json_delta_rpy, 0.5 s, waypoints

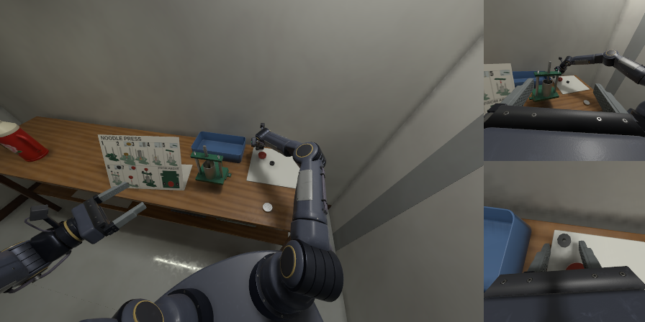R 758 -377 69, 55 -16 -82, -28 -96 0, 52. L 373 204 372, 51 -86 -7, -85 -51 12, 110. Base. Camera 48 -25 787, 64 -21 -74, -31 -95 0

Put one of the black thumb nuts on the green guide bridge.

{"right": {"position": {"x": 17.6, "y": -1.6, "z": -32.2}, "rotation": {"roll": 0.1, "pitch": -0.1, "yaw": -13.3}}, "left": {"position": {"x": 0.2, "y": 0.6, "z": -0.2}}}
